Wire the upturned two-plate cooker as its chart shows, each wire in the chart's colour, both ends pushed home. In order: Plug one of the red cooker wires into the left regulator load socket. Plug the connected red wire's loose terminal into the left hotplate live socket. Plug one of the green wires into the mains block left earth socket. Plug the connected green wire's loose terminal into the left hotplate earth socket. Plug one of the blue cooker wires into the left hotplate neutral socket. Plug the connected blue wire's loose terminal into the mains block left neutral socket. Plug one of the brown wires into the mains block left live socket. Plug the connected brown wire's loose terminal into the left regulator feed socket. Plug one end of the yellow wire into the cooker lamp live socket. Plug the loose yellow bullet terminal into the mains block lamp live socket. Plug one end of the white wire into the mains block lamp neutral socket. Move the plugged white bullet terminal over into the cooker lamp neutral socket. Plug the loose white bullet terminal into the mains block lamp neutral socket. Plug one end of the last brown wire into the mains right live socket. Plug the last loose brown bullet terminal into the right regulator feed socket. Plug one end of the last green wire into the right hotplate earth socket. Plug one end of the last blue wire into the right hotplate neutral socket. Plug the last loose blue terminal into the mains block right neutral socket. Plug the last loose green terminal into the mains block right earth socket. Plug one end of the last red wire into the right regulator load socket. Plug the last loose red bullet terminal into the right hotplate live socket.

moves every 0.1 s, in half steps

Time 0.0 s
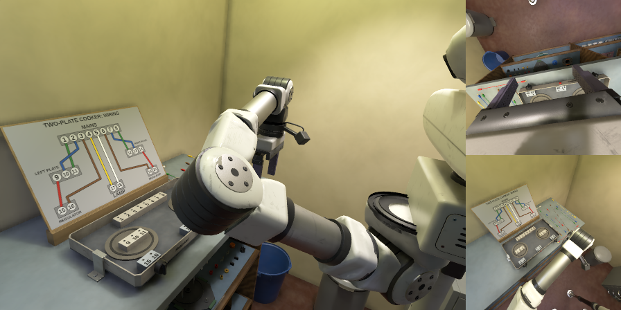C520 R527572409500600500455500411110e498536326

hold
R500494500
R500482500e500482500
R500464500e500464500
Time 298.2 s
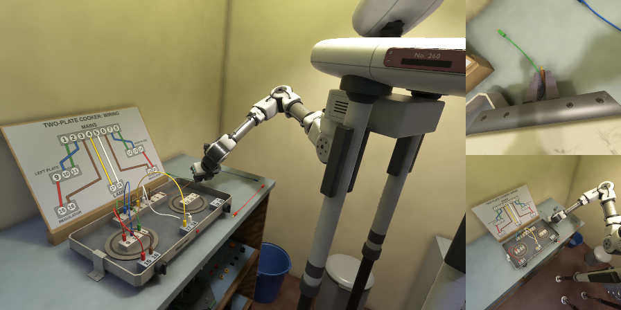C520 R473626512466577554584499554010e554534527

hold
R500506500
hold
hold
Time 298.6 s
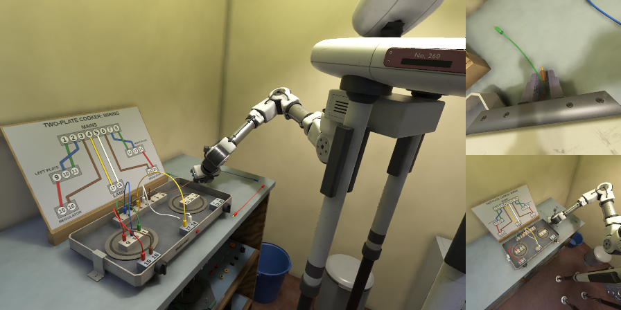C520 R473628512466576555584499555020e553535528

R500498500
R500494500
R500494500
hold
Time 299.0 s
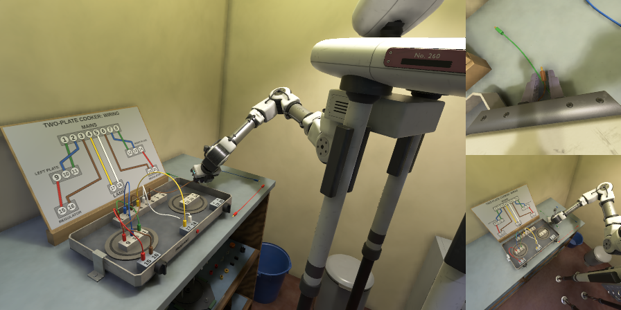C520 R473627512466576555584499554020e553535528

hold
R498500502
R497502504500500500480
hold
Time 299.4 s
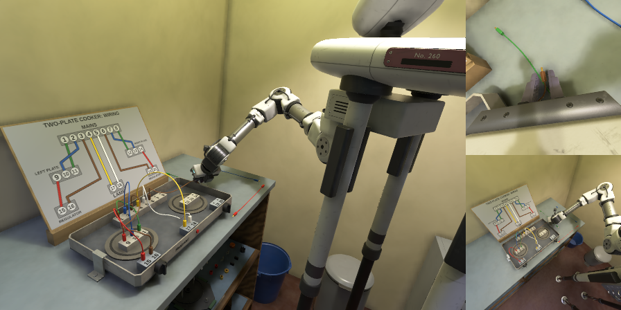C520 R473627513466576555584499554020e553535528

hold
hold
hold
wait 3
R504488503
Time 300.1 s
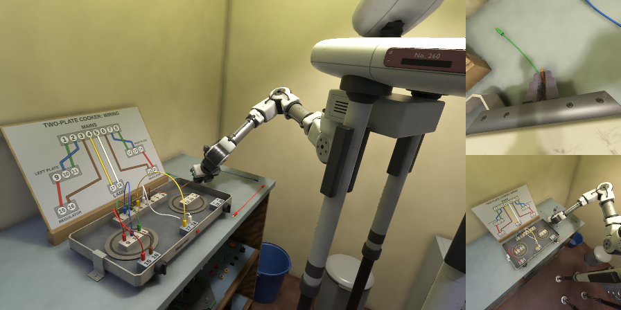C520 R473628513466576555584499554011e553535528

R508478510
R518480522
R527492530
R527508528
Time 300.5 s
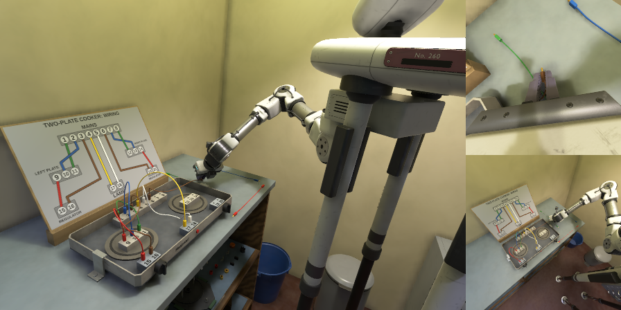C520 R476624516466576555584499554011e558532529

R518514522e519498506
R508512510
R503504505
hold
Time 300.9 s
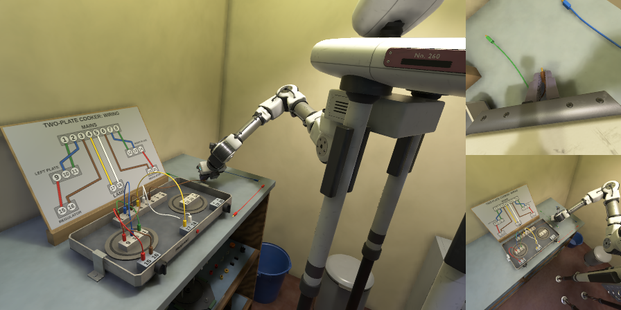C520 R479626519466576555584499554011e561532529

hold
hold
R500504500
R500506500500500502511
R500506500
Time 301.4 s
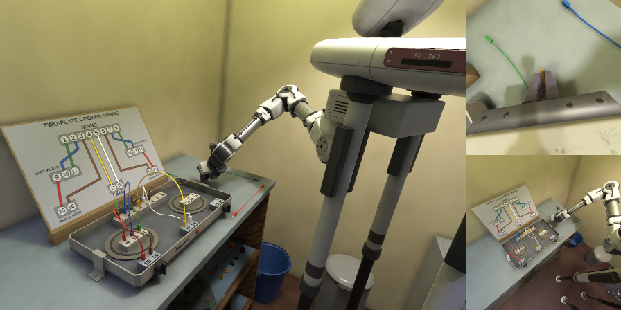C520 R479627519466576555584499554011e561533530

hold
hold
hold
hold
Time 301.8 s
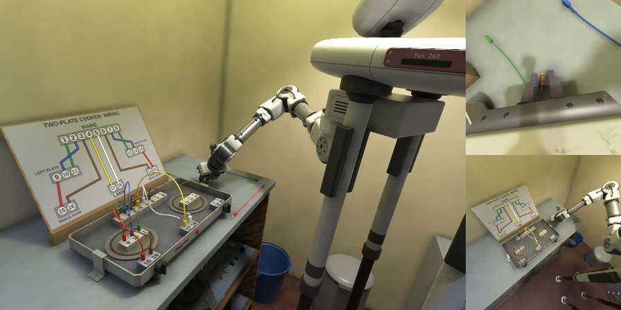C520 R479627519465576555584499554022e561533530

hold
hold
hold
hold
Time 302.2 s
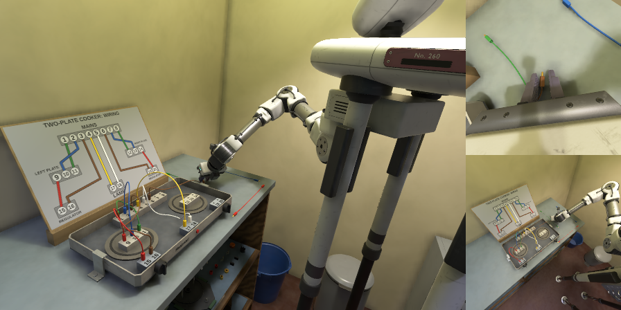C520 R479627519465576555584499554022e561533530

R502500492504506501500
R503498484507510504500
R504500480509514506500
R503502484511514506500
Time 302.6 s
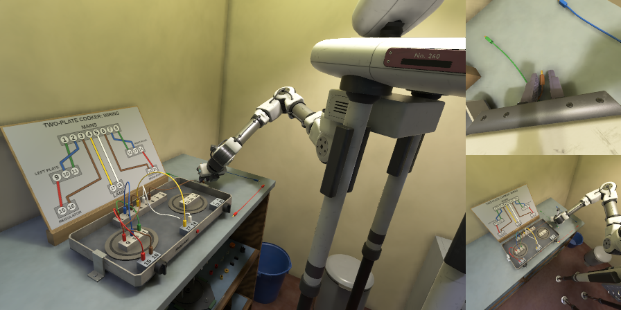C520 R479627517467573560587499550022e557535529

R499506494
R497508504504504503500
R498506508
R499504504500500500500
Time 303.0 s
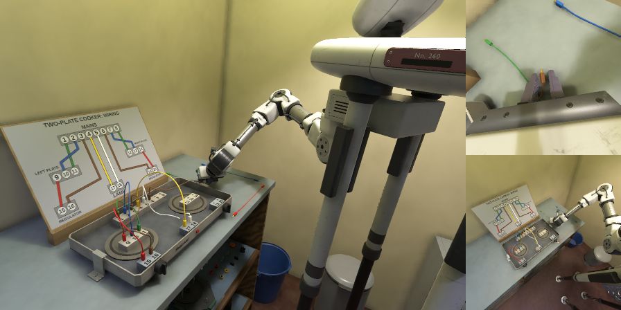C520 R479628516468570563589500546021e554537528

hold
R499504504500500500479
R499504504500500500500
hold
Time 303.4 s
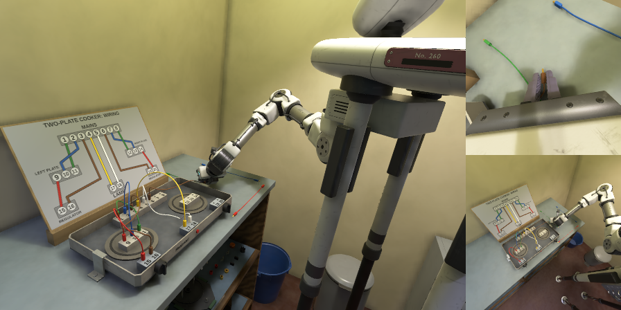C520 R479628516468570564589499546011e554537528

hold
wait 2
R500500500
hold
hold
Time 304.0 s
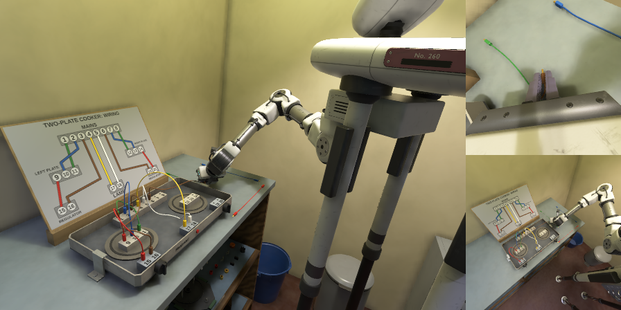C520 R479628516468570563589499546010e554537528

hold
R500502500500500500510
R498502502500500500507
hold
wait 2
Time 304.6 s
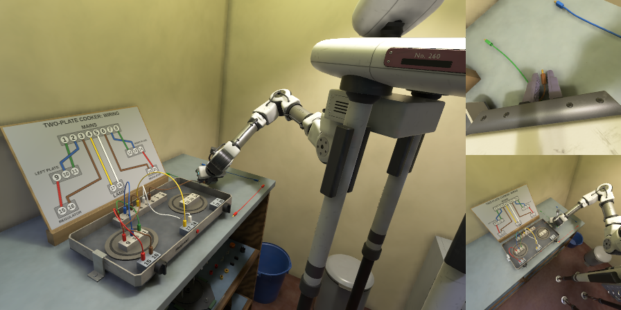C520 R479628516468570564589499546017e554537528

hold
hold
hold
R503500494
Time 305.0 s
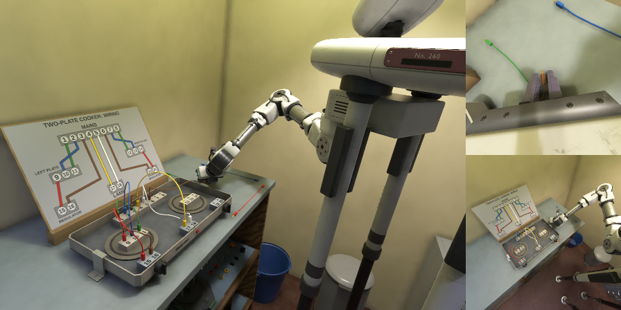C520 R479628516468570564589499546017e554537528

R504498489
R502498488
hold
hold
R500502500500500500483
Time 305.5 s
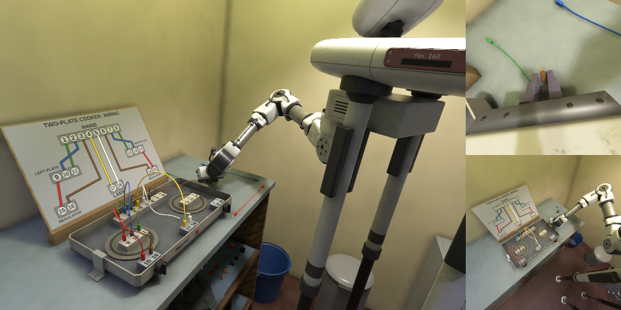C520 R479628515468570564589499546017e554537528

hold
hold
hold
hold
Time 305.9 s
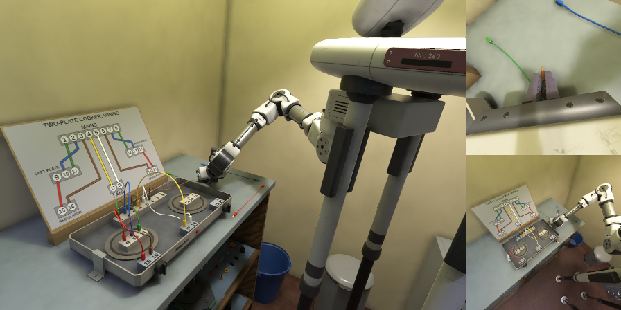C520 R479628515468570564589499546011e554537528

hold
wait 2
R500478500
R498454498
R500436492494500499500
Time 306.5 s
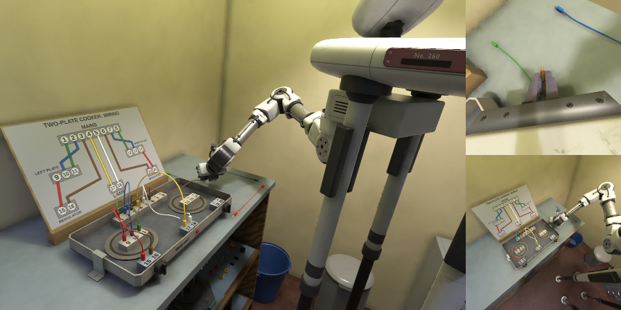C520 R479622514468570563589499546010e555534528

R502436482488502500500
R504436468480502498500e539482508
R505432456472504497500e544496513
R505424444464506497500
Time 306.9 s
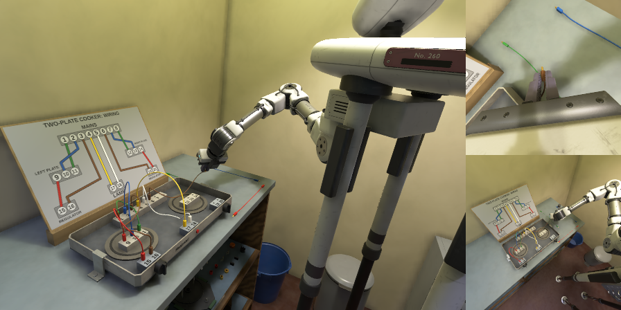C520 R480609507470580552590505544010e562530529

R507416434458506496500
R508412430454506495500
R508410428453506493500
R507416424453508491500e512496502
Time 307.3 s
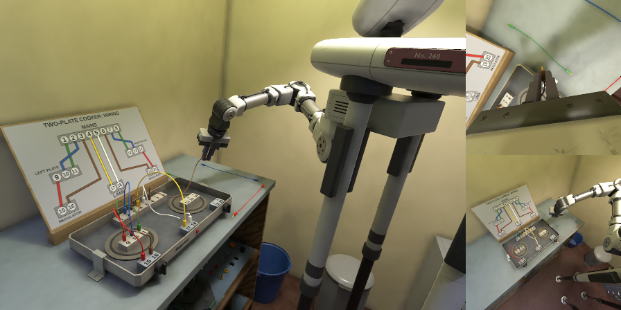C520 R482591493475593527592514537010e569527530

R508422420451508490500
R509434414447510488500e493512503
R510446408443510487500e489526506
R511462404444510485500e478536506
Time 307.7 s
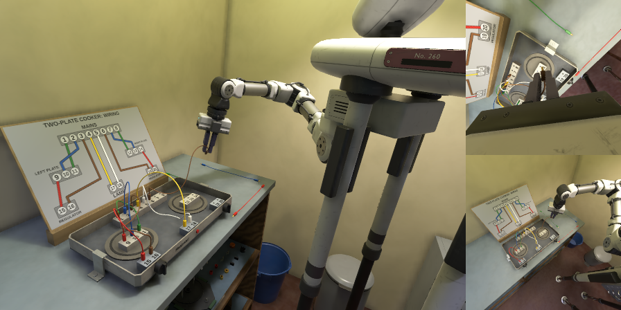C520 R484579476484598493595517525010e568529530

R511476400442510483500e476548508
R511490400440510482500e474560507
R513502403441510480500e476574508
R517522416445510481500e490588510
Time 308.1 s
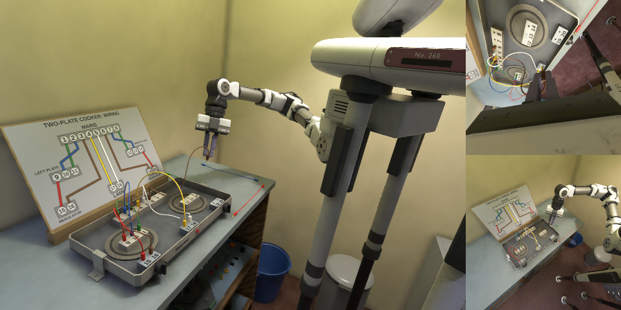C520 R486577457494590456599512512010e563540532

R519542434451508482500e500594508
R521564465460506486500
R522582494472504488500
R520590512479504492500e542580504
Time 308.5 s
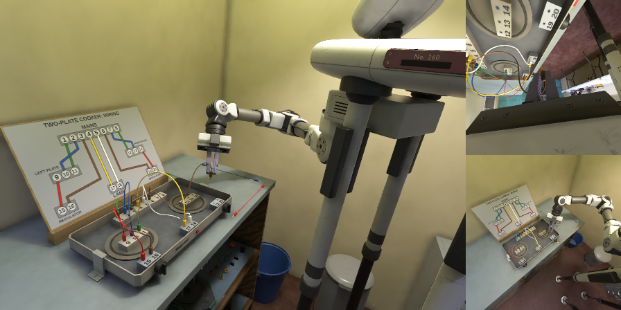C520 R490588450500577436600505506010e566559534

R519588520485502493500
R516576522491502496500
R513566519494500497500
R508558514e517532495
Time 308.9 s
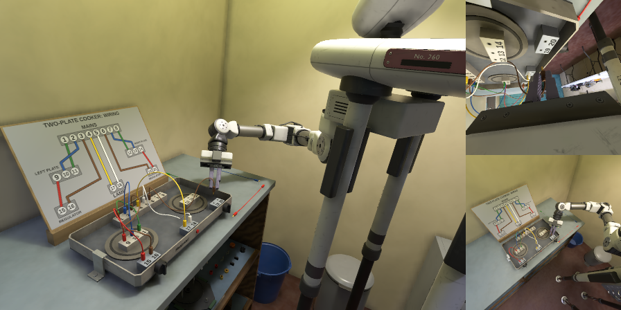C520 R493605454502571429600502505010e573572533

R506550509e513520496
R503530505
R502512502
hold
hold
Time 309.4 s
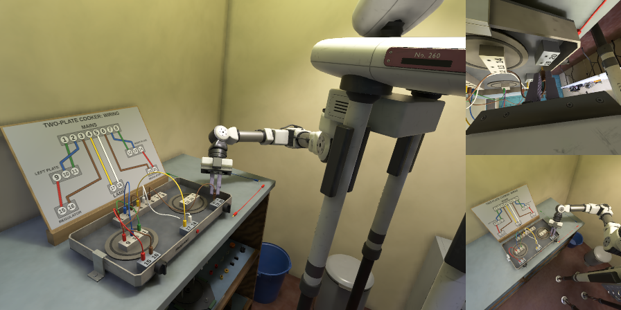C520 R494610455502571430600502505010e575575533

R500502500
R500506500
R500512500
R500512502
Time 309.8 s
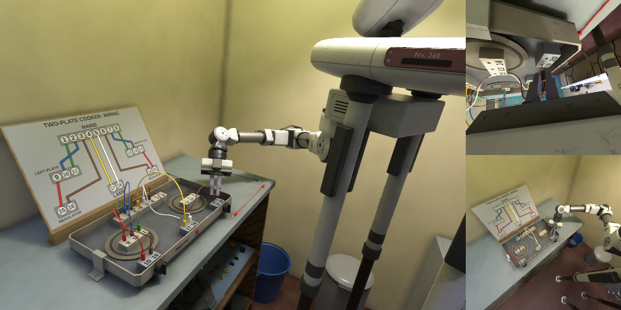C520 R494612455502571430600502505010e575575533

R500512502
R500512500
R500514500
R500518500
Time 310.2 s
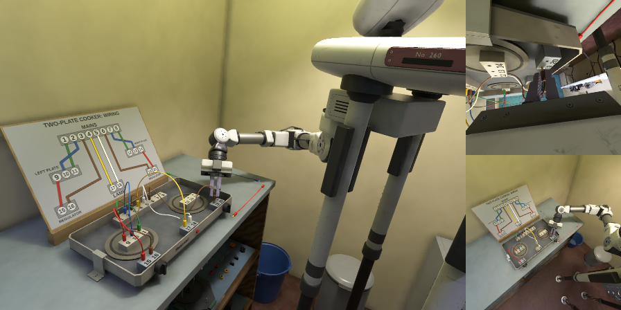C520 R494613456502570429600503505010e576577532

R500524500
R500528498
R498502500502500498500
R498502500
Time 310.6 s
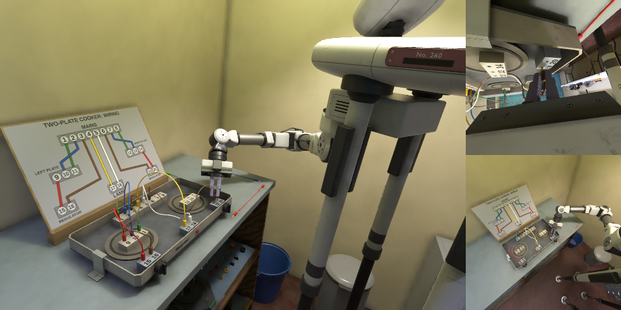C520 R494613456502570428600502504010e576578532

hold
hold
hold
hold
R502498498502500498500
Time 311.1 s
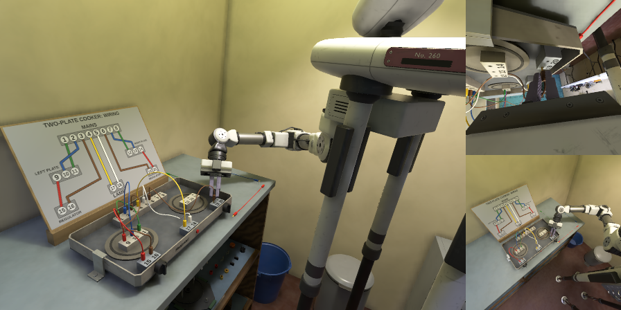C520 R494613456502570429600502505010e575577532

R502496498
hold
hold
hold
R500502500
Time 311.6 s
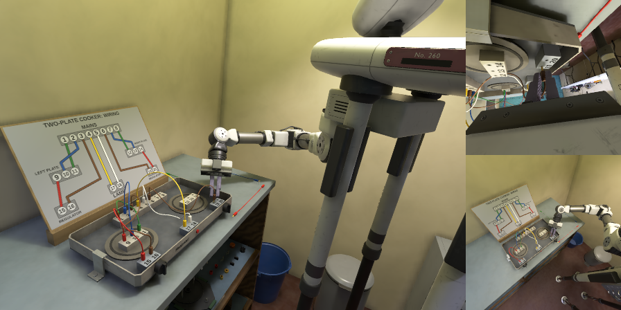C520 R494612455502571430600501505010e575576532

hold
hold
R500502500
hold
hold
